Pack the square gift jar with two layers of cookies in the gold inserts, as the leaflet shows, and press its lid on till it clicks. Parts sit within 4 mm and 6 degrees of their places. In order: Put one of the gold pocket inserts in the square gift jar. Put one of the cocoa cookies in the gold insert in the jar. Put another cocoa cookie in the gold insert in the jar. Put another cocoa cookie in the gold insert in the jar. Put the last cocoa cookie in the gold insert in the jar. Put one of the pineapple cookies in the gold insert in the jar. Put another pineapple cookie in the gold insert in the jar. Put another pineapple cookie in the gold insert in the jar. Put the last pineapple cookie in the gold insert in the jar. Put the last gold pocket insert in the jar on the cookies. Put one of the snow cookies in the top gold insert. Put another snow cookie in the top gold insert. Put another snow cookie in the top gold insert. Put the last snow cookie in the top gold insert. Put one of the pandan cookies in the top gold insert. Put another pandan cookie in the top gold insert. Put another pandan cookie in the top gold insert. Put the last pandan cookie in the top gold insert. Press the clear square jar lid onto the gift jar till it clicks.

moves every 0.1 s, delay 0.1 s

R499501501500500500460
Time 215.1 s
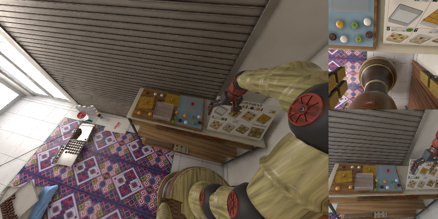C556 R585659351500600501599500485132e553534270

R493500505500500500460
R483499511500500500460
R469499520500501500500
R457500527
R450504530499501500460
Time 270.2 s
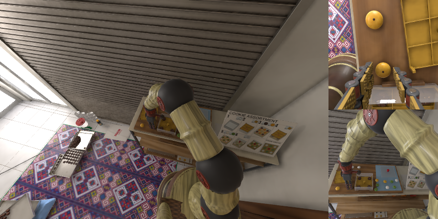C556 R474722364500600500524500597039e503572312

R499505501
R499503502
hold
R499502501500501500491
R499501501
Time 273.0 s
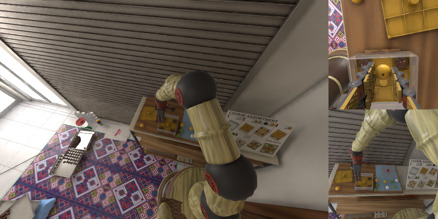C556 R493707370500600500525500597032e517561308

R499516500
R499526500
R499531501
R499528501
R499521501
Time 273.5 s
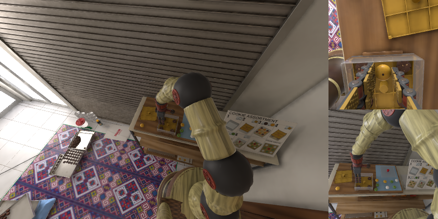C556 R493716370500600500525500597032e515567313

R499511502
R499507500500499500503
hold
R499502501500500500500
hold
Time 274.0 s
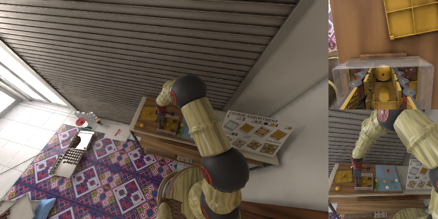C556 R493722369500600500524500597032e514570315

hold
hold
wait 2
R499490501
R499478501
R500465502
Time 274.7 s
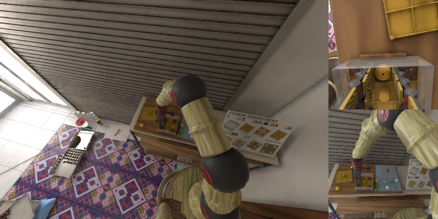C556 R493719369500600500524500597035e515567312

R505463501
R522470501
R540482500499500500504
R552493499
R556499498
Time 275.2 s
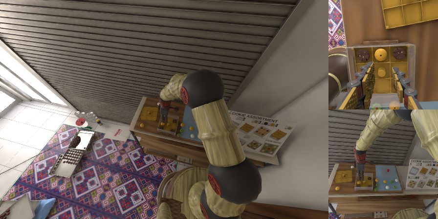C556 R502705369500600500524500597035e522559307

R557504497
R554507498
R545518498
R534529499
R520533499
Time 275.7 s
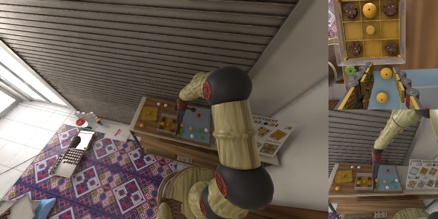C556 R530708368499600500524501597039e536559309

R509530500
R501518501
hold
hold
hold
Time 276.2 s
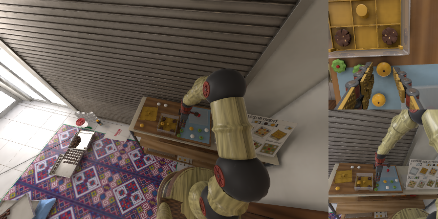C556 R534718367500600500524500597039e537563312

R500507502500499500500
R501512503
R501515502
R500513502
R499509500
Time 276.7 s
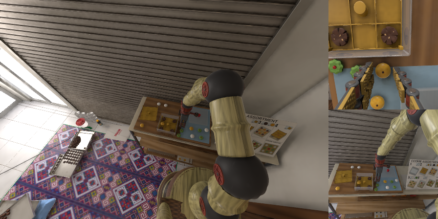C556 R535722368500600500524501597039e537566315

R499505501
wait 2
R499501502500500500491
hold
R499501501
hold
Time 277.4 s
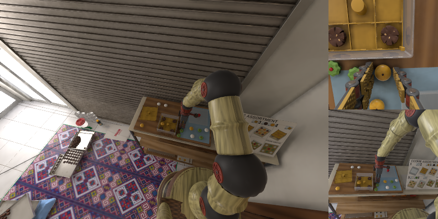C556 R535724368500600500524500597039e537567316

hold
hold
hold
hold
R499489501
R498476501
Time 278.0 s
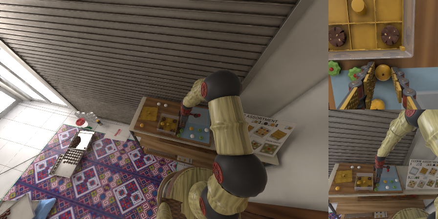C556 R535724368500600500524500597032e537566315

R492459501
R482454498
R466463496
R455482492
R458502493
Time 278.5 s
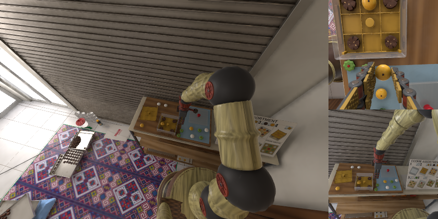C556 R525705366500600501524499597032e532555304

R470511496
R485511499
R494505500
R498501501500500500500
hold
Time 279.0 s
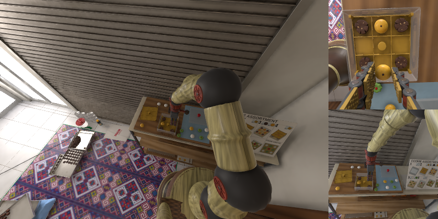C556 R516707364500600500524500597032e528557305

hold
R499509501
R500517501
R500527501
R499530502
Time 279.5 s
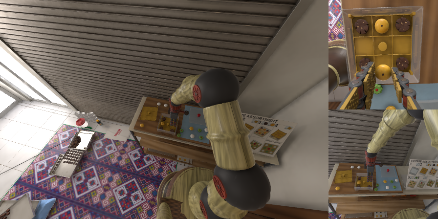C556 R516710364500600500524500597032e528558307

R499528500
R499520501
R499512501
R499506501500500500503
hold
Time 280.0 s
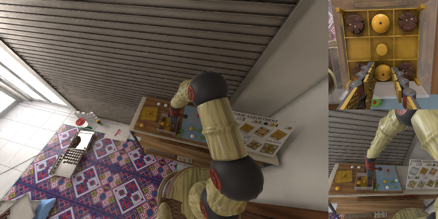C556 R515721364500600500524500597032e526565313

hold
hold
hold
hold
hold
R499492501
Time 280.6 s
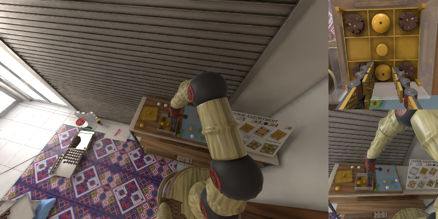C556 R515722364500600500524500597035e526565313

R499480501
R498467502
R495463502500501500500
R483470502500503500500
R470481502499507500504
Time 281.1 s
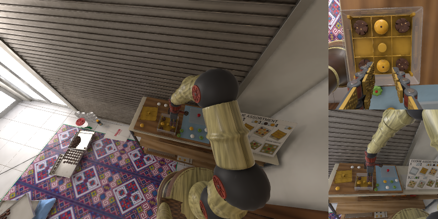C556 R514708364500600501525500597035e527558306

R461492504499512500500
R459498504499517500500
R459501503500519500500
R459501503500519500500
R458501503500519500500
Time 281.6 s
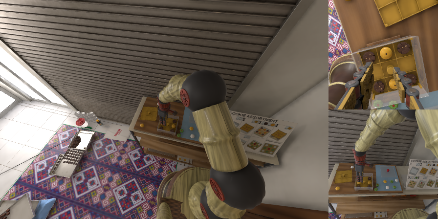C556 R493704365500600500551500586039e517558304

R458501503500520500500
R458502503500520501500
R458503503500519501500
R459504503500519501500
R459505503500519500500
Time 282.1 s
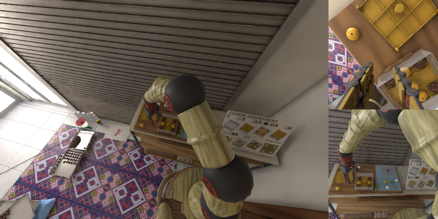C556 R472705366500600500577500563039e507563305

R459508503500519500500
R460512503500518500500
R461518503500513501500
R465524503500507501500
R476527502
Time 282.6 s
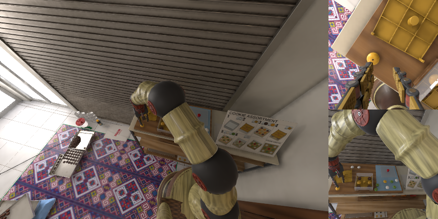C556 R453711366501600500591499541039e495572308

R487525502
R495516501
hold
R499501501
hold
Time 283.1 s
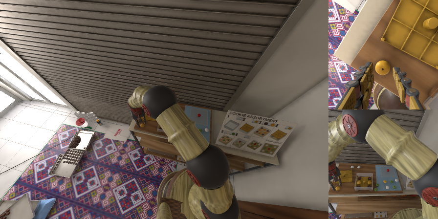C556 R450718366500600500591500541039e492576310

R499502502
R499507502
R498512502
R498515501
R498513502
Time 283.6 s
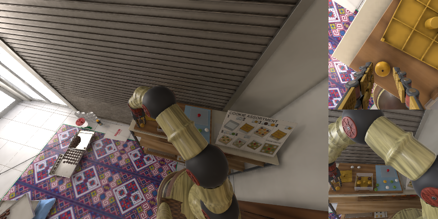C556 R449721366500600500591500541039e491579311

R498509502
R499506502
hold
hold
R499501501
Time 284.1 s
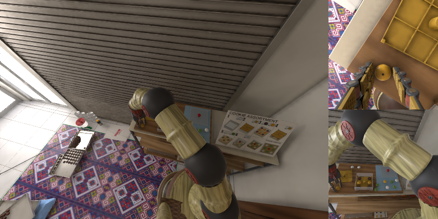C556 R449723367500600500591500541039e491580312

R499501501500500500491
hold
hold
hold
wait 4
R499492501
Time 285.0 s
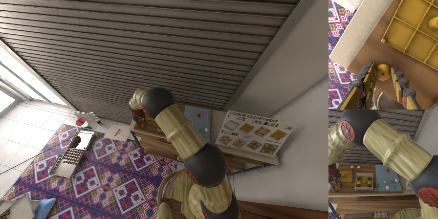C556 R449723367500600500591500541031e491580312

R501480502
R508466504
R519461505499501500500
R532466507499507500500
R541476510499513500500
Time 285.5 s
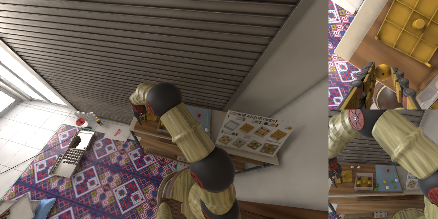C556 R455709368499600500592501540031e496572309

R546488511499518499500
R547494511500519499500
R548499510500519499500
R549500510500519499500
R549501511499520499500
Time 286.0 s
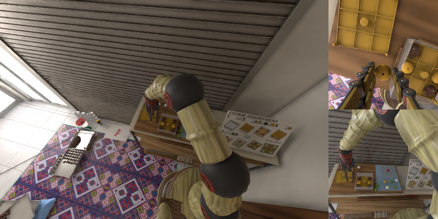C556 R481704373499600500600501506031e512563308

R548502511499520499500
R547503511500519499500
R545504510500517499500
R535508508500511499500
R523512506
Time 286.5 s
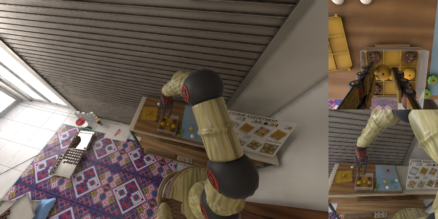C556 R504705378499600500597501476031e523562311

R510510503
R503504502
hold
R499501501
hold
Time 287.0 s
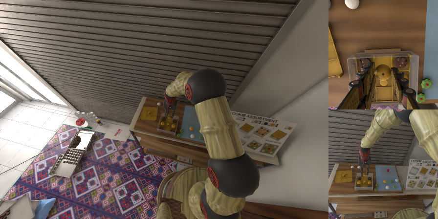C556 R507707378500600500597500476031e524563312

hold
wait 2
R499502501
hold
hold
R499501502
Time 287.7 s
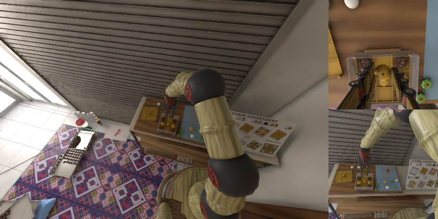C556 R507708378500600500597500476031e524563312

R499505502
R499512502
R500521501
R500528502
R499529501
R499524501
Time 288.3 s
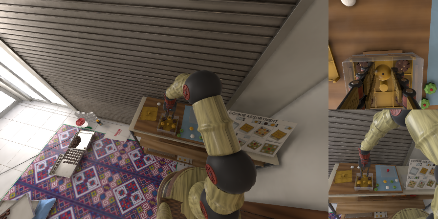C556 R507716378500600499597500476031e523569317

R499516501
R499509501
R499504501500500500503
hold
hold
